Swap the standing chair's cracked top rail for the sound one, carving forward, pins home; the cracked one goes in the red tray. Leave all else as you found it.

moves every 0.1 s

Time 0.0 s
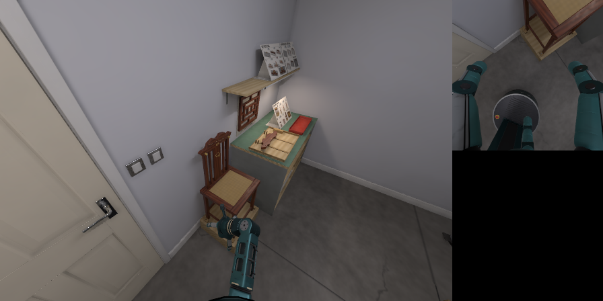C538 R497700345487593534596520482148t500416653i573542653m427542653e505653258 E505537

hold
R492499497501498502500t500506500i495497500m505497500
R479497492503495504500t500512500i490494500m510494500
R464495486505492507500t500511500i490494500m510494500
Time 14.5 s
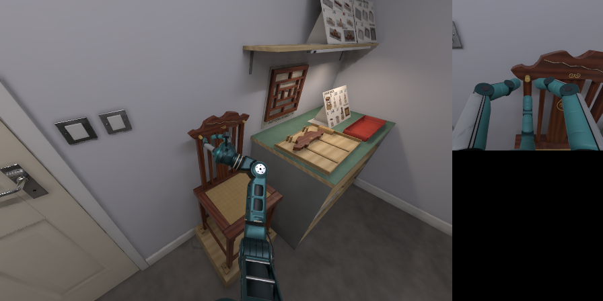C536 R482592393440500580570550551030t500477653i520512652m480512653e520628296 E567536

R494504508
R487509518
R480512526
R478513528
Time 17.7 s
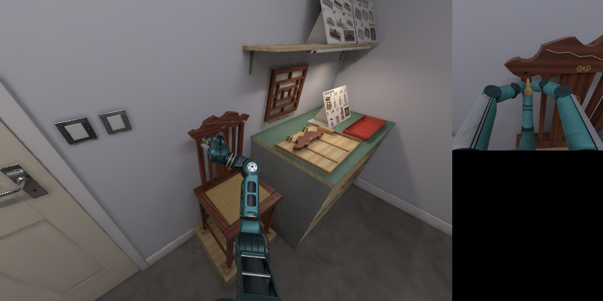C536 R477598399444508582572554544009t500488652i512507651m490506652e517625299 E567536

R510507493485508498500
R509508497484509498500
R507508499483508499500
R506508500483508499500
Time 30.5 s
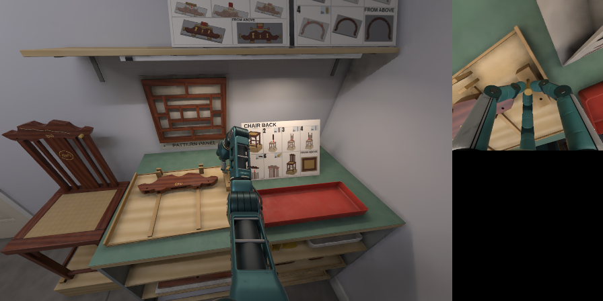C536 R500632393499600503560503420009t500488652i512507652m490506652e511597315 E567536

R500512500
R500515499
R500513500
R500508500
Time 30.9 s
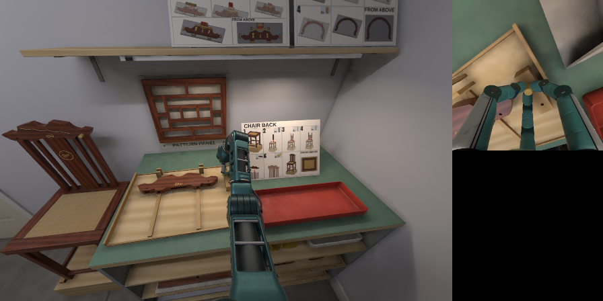C536 R500637393499600503560503420009t500488652i512507652m490506652e511600314 E567536

hold
hold
Rt500508496i491494495m510494494
Rt500501500i499500500m501500500
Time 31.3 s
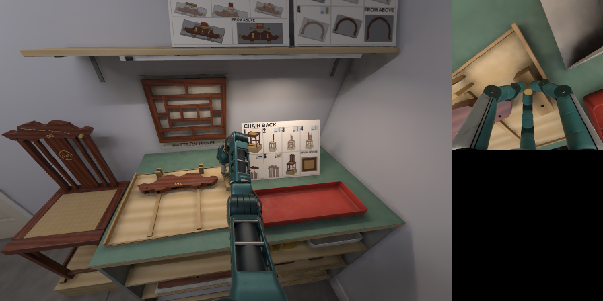C536 R500638393499600503560503420009t500488652i512507652m490506652e511600314 E567536

Rt500499500i501500500m499500500
Rt500499500i501501500m498501500
Rt500498499i501501499m498501500
Rt500498499i502501499m497502500
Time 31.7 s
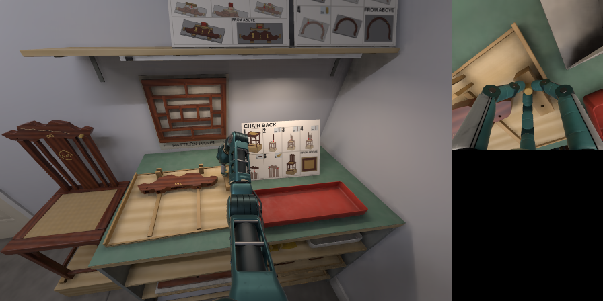C536 R500638393499600503560503420013t500485652i514508652m489507652e511600314 E567536

Rt500496500i503502500m496502501
Rt500498500i503502500m495503501
Ri502501500m495503501
Rm495503501
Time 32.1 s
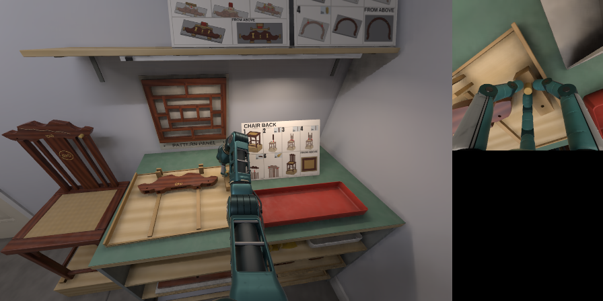C536 R500638393499600503560503420019t500483652i517510651m486508651e511600314 E567536

R500494500t500495500i503502500m490506501
R500483499i503501501m490506502
R493474497504498501500m494503501
R481473492509494502500t500498501m501500500
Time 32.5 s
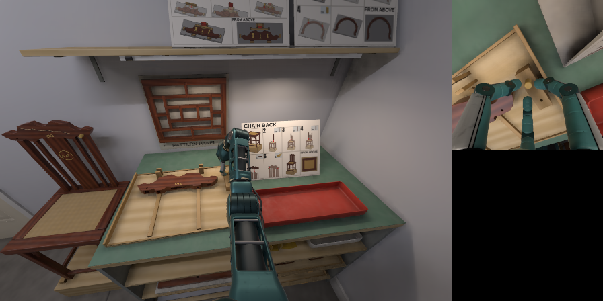C536 R499632392499600505561505421031t500478652i520511652m477513653e511599314 E567536

R468478485512492503500
R460483481514491504500t500499500
R455488480514490504500
R454491479514490504500
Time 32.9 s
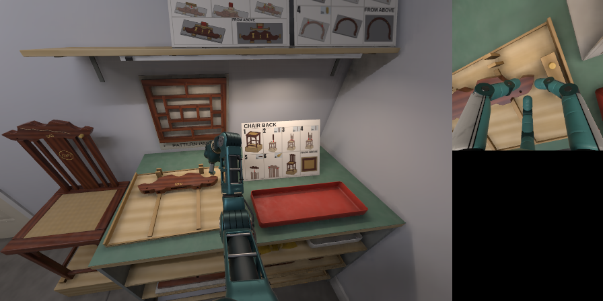C536 R484625386492597524570522432030t500477652i520512652m479512652e505612308 E567536

R453491479515490504500
R453492479515491504500
R452493479514491504500
R452494480514490504500
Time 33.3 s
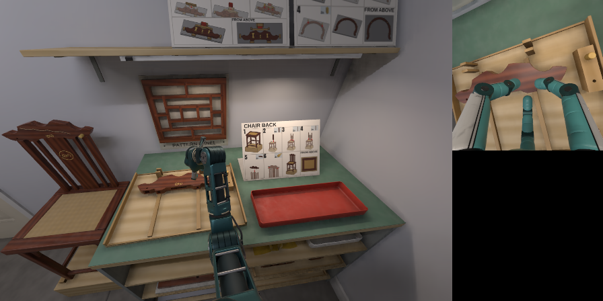C536 R464621378483589542576539448030t500477652i520512652m479512652e497623299 E567536

R452494480515490504500
R452494479515490504500
R453493479515491504500
R455492480514491504500
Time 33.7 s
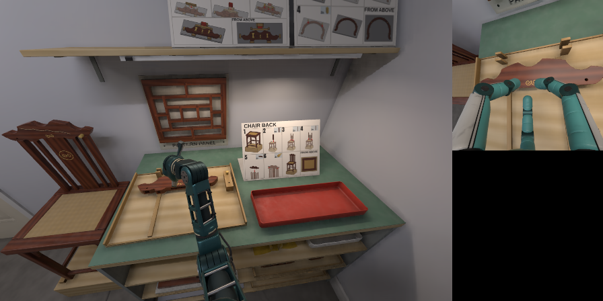C536 R444618370472577557580552469030t500477652i520512652m479512652e490631290 E567536

R462493483512492503500
R471495488509494503500
R482497493506496502500
R492498497
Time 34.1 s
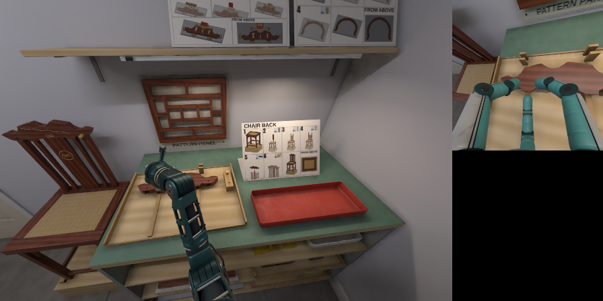C536 R431615365464567564580558484030t500477652i520512652m479512652e486634284 E567536

R498499499
hold
hold
B498500499
B494500495
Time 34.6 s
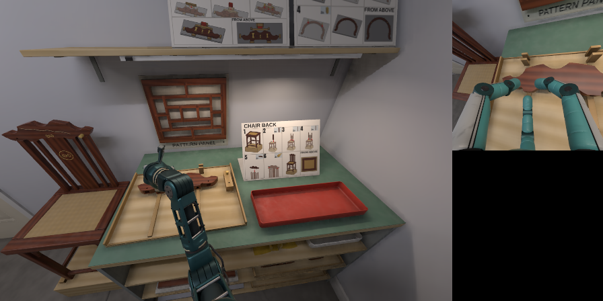C536 R430615364463567564580558485030t500477652i520512652m479512652e486634284 E567536

B487500490
B479500485
B471500480
R499500499 B464501475
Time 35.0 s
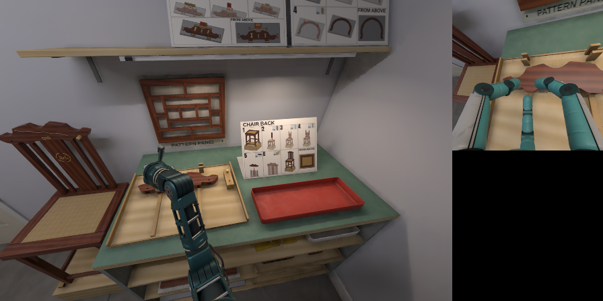C536 R430615364463567564580559485030t500477652i520512652m479512652e485634284 E567536

B458501470
B451501466
B446502462
R499500500 B441502457
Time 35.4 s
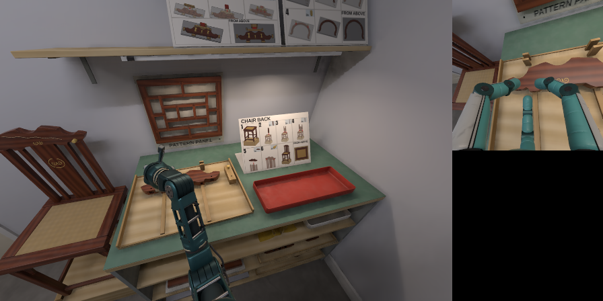C536 R430615364463567564580559485030t500477652i520512652m479512652e485634284 E567536

B437503455
B432503453
B429503450
B427503449
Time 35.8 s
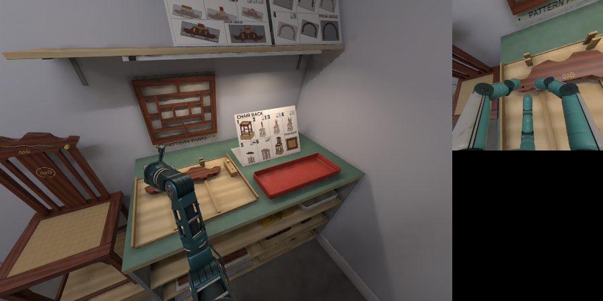C536 R430615364463567564580559485030t500477652i520512652m479512652e486634284 E567536

B425504447
B424504446
B424504447
B424504448
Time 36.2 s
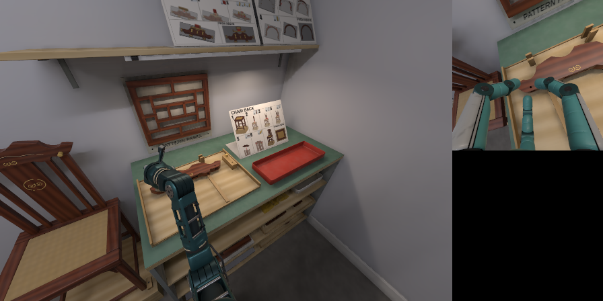C536 R430615365463567564580559485030t500477652i520512652m479512652e486634284 E567536

B426504448
B428504450
B431503452
B434503455
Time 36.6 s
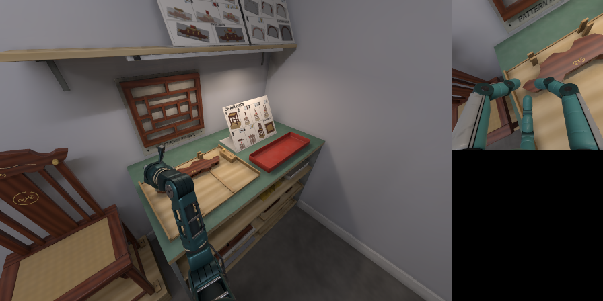C536 R430615365463567564580558485030t500477652i520512652m479512652e484634283 E567536

B438503457
B442503459
B448502465
B455502469
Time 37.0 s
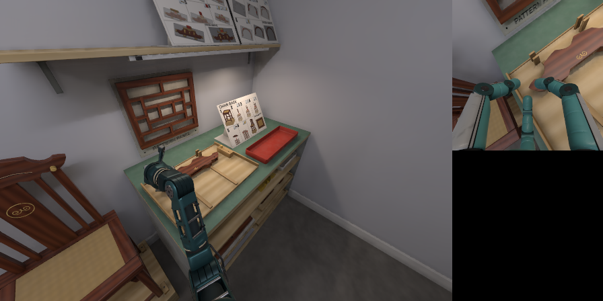C536 R430615365463567564580558485030t500477652i520512652m479512652e485634283 E567536

B461501473
B467501477
B474501483
R500500500 B481501487
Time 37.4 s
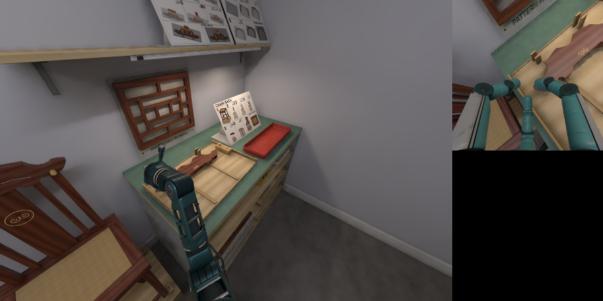C536 R430615365463567564580558485030t500477652i520512652m479512652e486634284 E567536

R500500500 B489501493
hold
hold
hold
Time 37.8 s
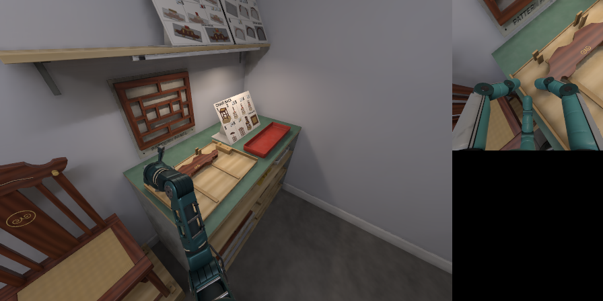C536 R430615364463567564580558485030t500477652i520512652m479512652e486634284 E567536

hold
hold
hold
hold
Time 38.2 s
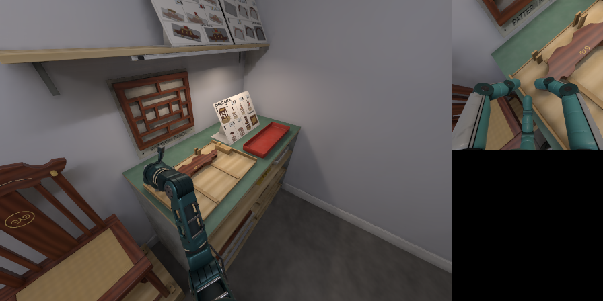C536 R430615364463567564580558485030t500477652i520512652m479512652e486634284 E567536

hold
hold
hold
R487497496504498501500 B500500500
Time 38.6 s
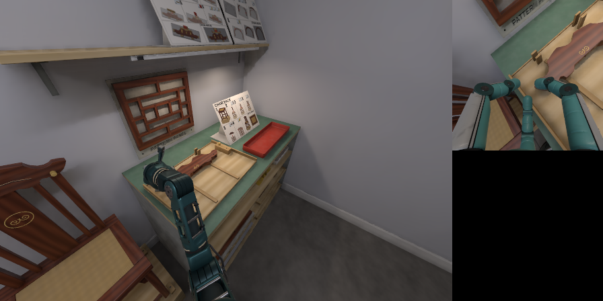C536 R430615364463567565580559485030t500477652i520512652m479512652e486634284 E567536

R472494491508495502500
R458491486512492503500
R451489484515490504500
R447488482516490504500
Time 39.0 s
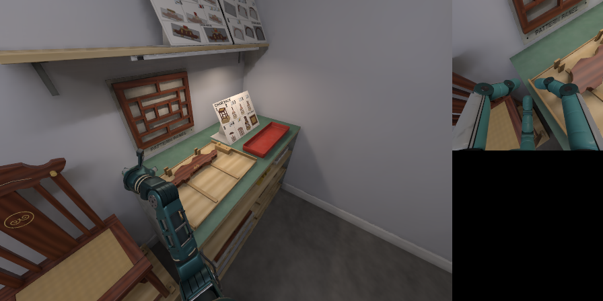C536 R412611359452553570578563505030t500477652i520512652m479512652e481636280 E567536

R447488481517490504500
R447487481517490505500
R447488481516489505500
R447487482516489504500
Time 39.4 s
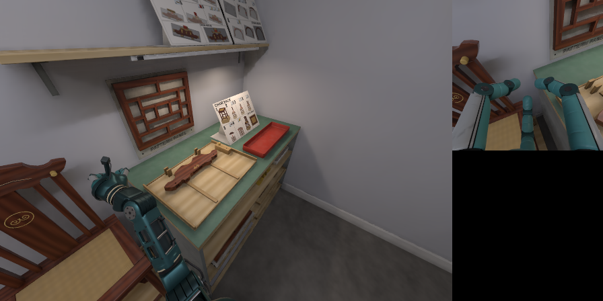C536 R389605351439533572571563531030t500476652i520512652m479512652e474635275 E567536

R447488482516490504500
R446488483517490505500
R446489485517489504500
R447489489516489504500
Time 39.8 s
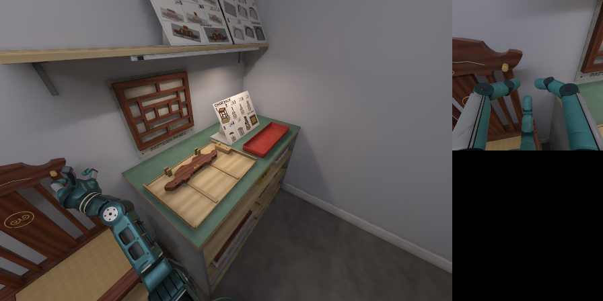C536 R366600345428513568562557555030t500476652i520512652m479512652e465630275 E567536

R450490493515490504500
R459492500512493503500
R470495507508495502500
R480497511
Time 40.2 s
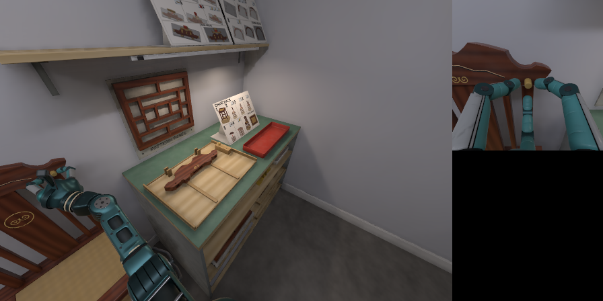C536 R350597345422500562554550568030t500476652i520512652m479512652e456618279 E567536

R486498511
R492499507
hold
hold
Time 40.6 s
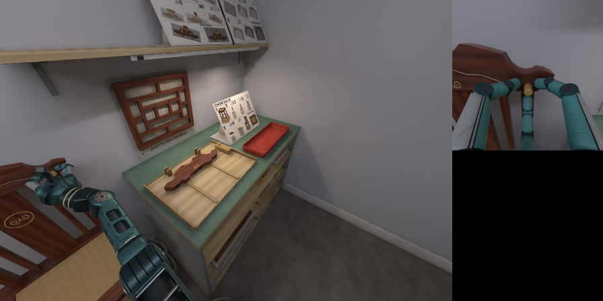C536 R347597348421500562554550568030t500476652i520512652m479512652e453610282 E567536

Rt500502500i498499500m502499500
R500500500t500504500i496498500m504498500
Rt500504500m504498500
Rt500504500i496498500m504497500
Rt500504500i496498500m504497500
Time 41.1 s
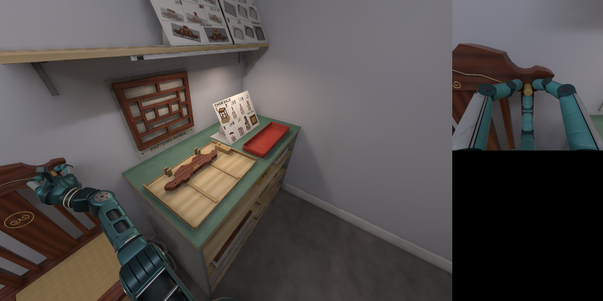C536 R347597348421500562554550568023t500480652i517510652m483510652e453610282 E567536

Rt500504500i496498500m504497500
Rt500504500i496498500m505497500
Rt500504500i496498500m505497500
Rt500504500i496497500m505497500
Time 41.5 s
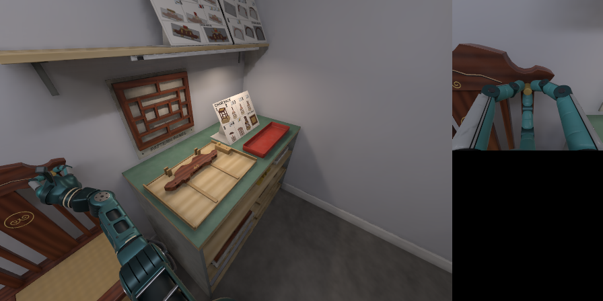C536 R347597348421500562554550568013t500485653i513507653m488507653e453610282 E567536

Rt500503498i495497497m505497497
Rt500509495i488493492m512493492
Rt500514492i481489487m519489486
Rt500515492i481489487m520488486
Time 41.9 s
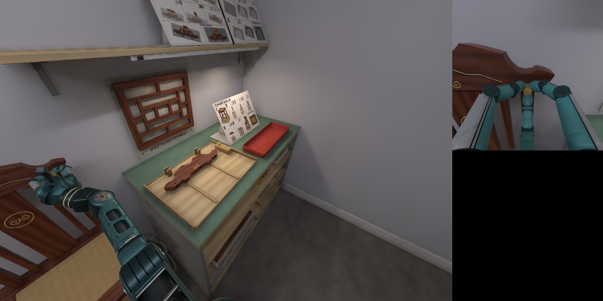C536 R347597348421500562554550568010t500487652i511506652m489506653e453610282 E567536

hold
hold
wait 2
R500498499
hold
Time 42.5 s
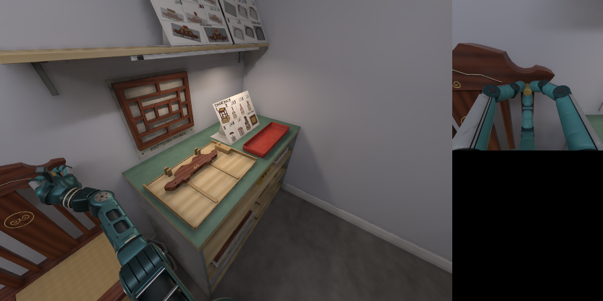C536 R347597347421500562554550568009t500487652i511506652m489506652e453610282 E567536

hold
hold
R509500493
R519500486
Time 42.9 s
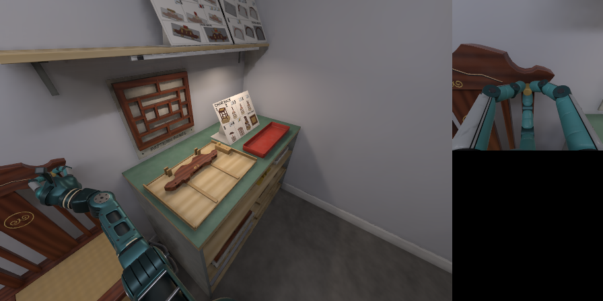C536 R349597346421500562554550568009t500487652i511506652m489506652e454612281 E567536

R527500484498502500500
R530500486496504500500
R538503494491507500500
R547505503487510500500
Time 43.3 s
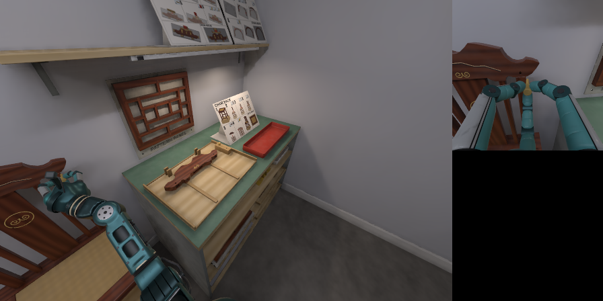C536 R364598342426507567559555559009t500487652i511506652m489506652e462627275 E567536

R554505511485511500500
R555506514484511500500
R554507516484512500500
R552508517485512499500
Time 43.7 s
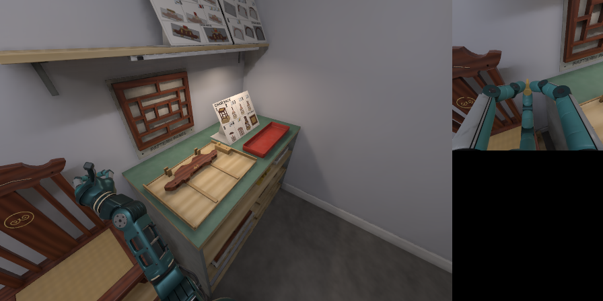C536 R386601348438522575566566536009t500487652i511506652m489506652e472636272 E567536

R552508518485512499500
R552507519484512499500
R553507519484512499500
R553507520485511499500
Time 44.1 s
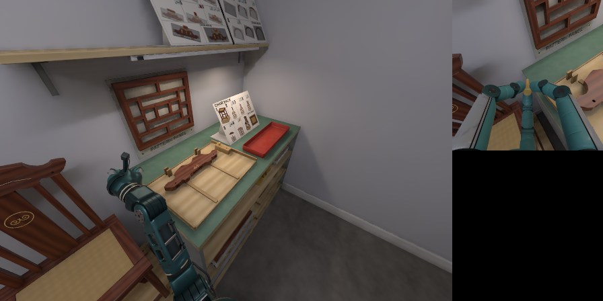C536 R409604356451540577571570510009t500487652i511506652m489506652e479638274 E567536

R552508520485511499500
R551508520485512499500
R552507520485512499500
R552507520485511499500
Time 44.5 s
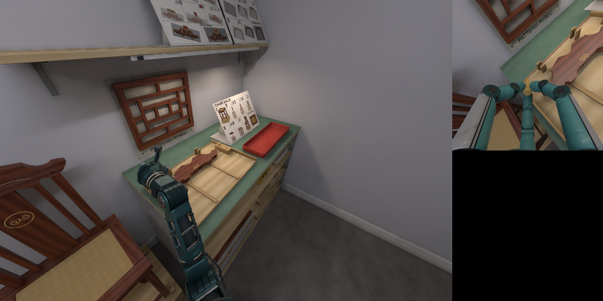C536 R428608363462554575571569486009t500487652i511506652m489506652e485637279 E567536

R552506519485511499500
R552507519485512499500
R552507519485512499500
R549507518486511499500
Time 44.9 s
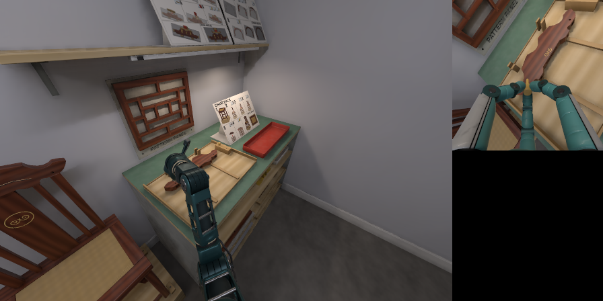C536 R453612372475572565567561458009t500487652i511506652m489506652e491634287 E567536

R540505514489509499500
R529504509491506499500
R516502505495503499500
hold
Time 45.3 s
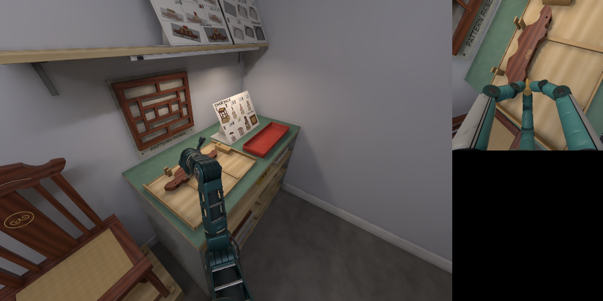C536 R463613375480578559564556447009t500487652i511506652m489506652e496630292 E567536

hold
hold
hold
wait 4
R500501500
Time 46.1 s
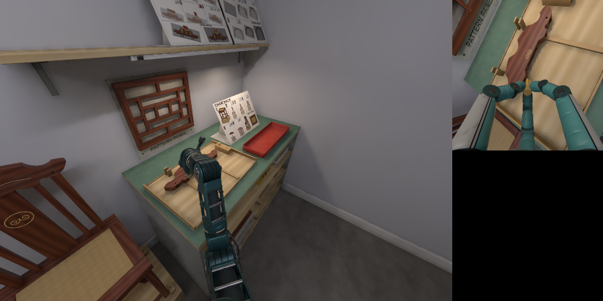C536 R463613375480578559564556447009t500487652i511506652m489506652e496630293 E567536

hold
hold
hold
B502500502
Ri482489489m519488487 B509500508
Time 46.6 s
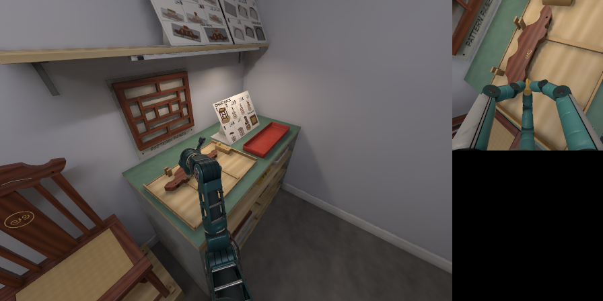C536 R463613375480578559564556447009t500487652i511506652m489506652e496630292 E567536

B519500516
B529501524
R502500501 B538501532
B547502539
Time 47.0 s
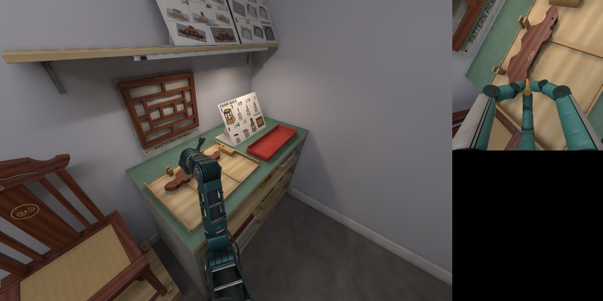C536 R463613375480578559564556447009t500487652i511506652m489506652e494630292 E567536

B554502546
B560503552
B566503556
B570504559
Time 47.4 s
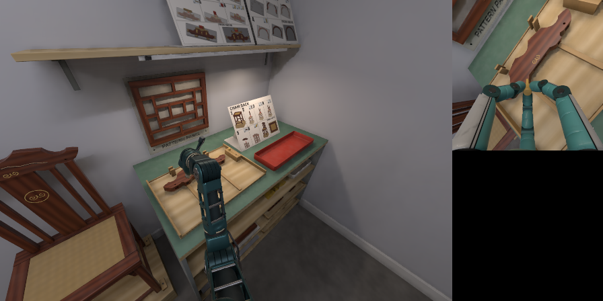C536 R463613375480578559564556447009t500487652i511506652m489506652e494630291 E567536

R500501501 B572504561
B572504562
R499500500 B571504561
B569504560
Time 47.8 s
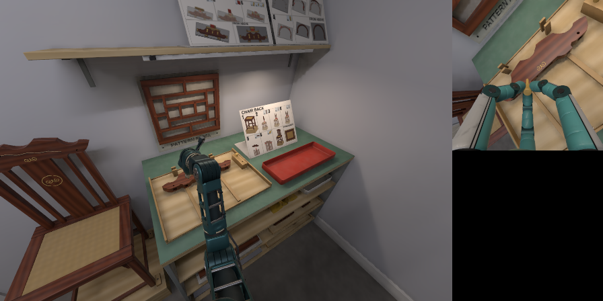C536 R462613375480578559564556447009t500487652i511506652m489506652e493630291 E567536

B566504556
B561503551
B555503546
B547502540
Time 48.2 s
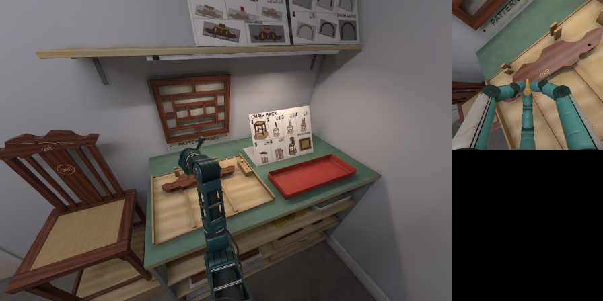C536 R462613375480578559564556447009t500487652i511506652m489506652e494630291 E567536

R499500500 B538502532
B529501523
R499500499 B519501515
R500500499 B509501507
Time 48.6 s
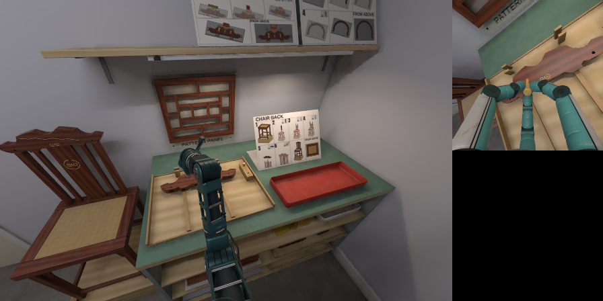C536 R462613375480578559564556447009t500487652i511506652m489506652e495630292 E567536

hold
hold
hold
hold
